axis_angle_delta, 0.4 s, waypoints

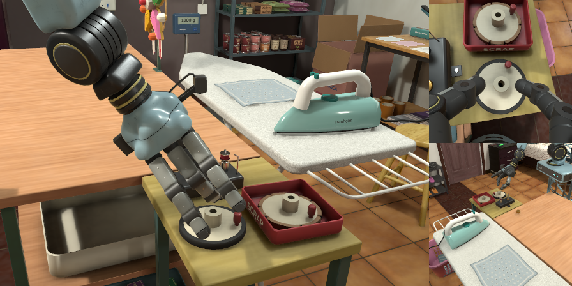R 632 26 90, 60 -3 -80, 0 -100 4, 42, tips 0 -34 175, 30 124 157, 0 31 178, -30 125 157. Camera 497 -562 432, 22 88 -41, 97 -23 4

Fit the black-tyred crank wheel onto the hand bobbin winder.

position: 0.2 -0.2 -1.5; rotation: 0.51 -0.37 0.78 0.8; gripper: 2.8; thumb: 0.0 0.4 -0.1; index: 0.0 -0.2 0.1; middle: 0.0 -0.7 -0.2; ring: 0.0 -0.2 0.2
